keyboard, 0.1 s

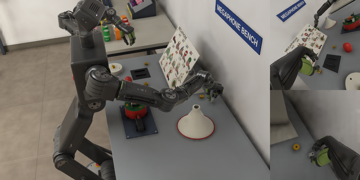R 345 1121 1409, 0 100 0, 77 0 64, 24, tips 15 27 124, 24 65 126, 7 67 125, -10 40 66, -21 39 60. L -118 963 1830, 16 98 -12, -80 21 56, 19, tips 15 -30 124, 24 -64 125, 7 -64 125, -10 -40 66, -21 -39 59. Base. Camera 1163, -5 59 80, 100 8 0

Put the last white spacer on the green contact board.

R> f4 x8 thumb 0 1 0 index 0 -2 0 middle 0 -2 0 L> x1
